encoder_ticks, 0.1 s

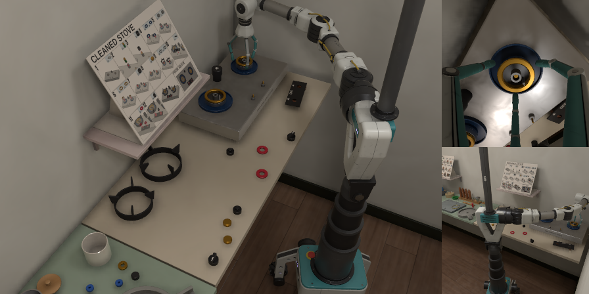R joints 91 82 -86 48 -93 93 -18, 422 -761 106, -1 0 -100, -96 29 1, 96, tips 0 -55 199, 47 27 200, -47 27 200. Torso joints 377. Base. Camera 458 1172 1434, 3 -71 -70, -100 -4 0
3081,2984,1069,2590,993,3101,1847,96,0,-55,199,47,27,200,-47,27,200,377,0,0,2048

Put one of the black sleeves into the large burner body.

3091,2984,1074,2589,984,3113,1847,97,0,-54,200,48,28,200,-47,27,200,377,0,0,2048
